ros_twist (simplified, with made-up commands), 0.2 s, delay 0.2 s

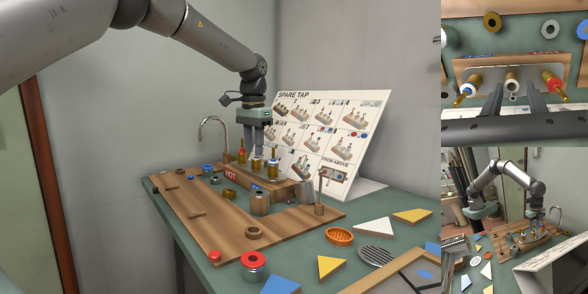R 703 -24 110, 1 0 -100, 43 90 0, 37. Base. Camera 76 -345 285, 80 56 -23, 56 -82 -4

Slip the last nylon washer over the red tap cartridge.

twist: {linear: {x: -0.053, y: 0.212, z: -0.015}, angular: {x: -0.07, y: -0.37, z: 1.03}}
gripper: {position: 0.042}
cmd_vel: {linear: {x: 0.000, y: 0.000}, angular: {z: 0.00}}
